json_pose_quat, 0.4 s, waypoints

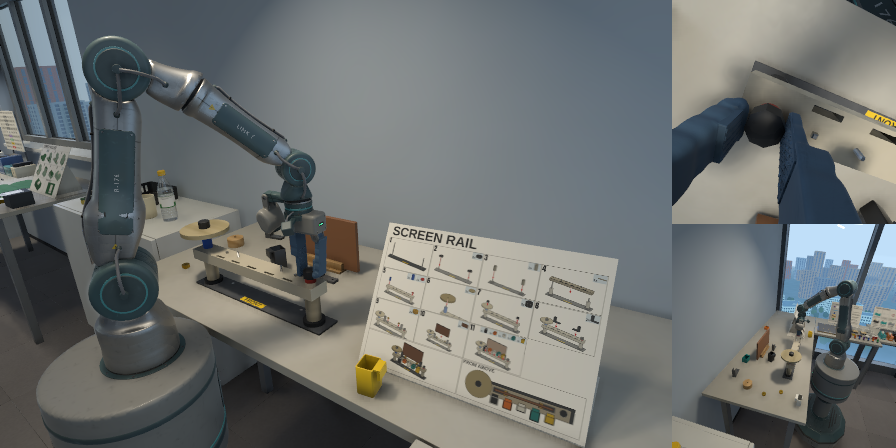R 397 -95 142, -1 0 -100, -34 94 0, 33. Base. Camera -81 -910 588, 55 77 -34, 80 -60 -7
{"arm": {"position": [0.397, -0.095, 0.142], "rotation": [0.006, 0.171, -0.985, 0.000], "gripper": 0.033}, "base": [0.000, 0.000, 0.000]}

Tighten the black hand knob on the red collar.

{"arm": {"position": [0.412, -0.098, 0.141], "rotation": [0.001, -0.323, -0.947, 0.002], "gripper": 0.021}}
